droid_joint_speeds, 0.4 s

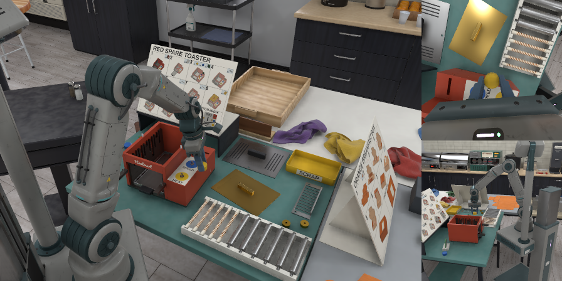R joints -35 17 5 116 -19 44 82, 432 252 152, 18 -10 -98, -48 -88 0, 33. Torso joints 440. Base. Camera 136 -634 913, 28 77 -58, 94 -35 0

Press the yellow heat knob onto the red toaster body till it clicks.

[-0.24, -0.17, 0.05, 0.29, -0.06, -0.03, 0.44, 0.79, 0.000, 0.000, 0.000, 0.000]
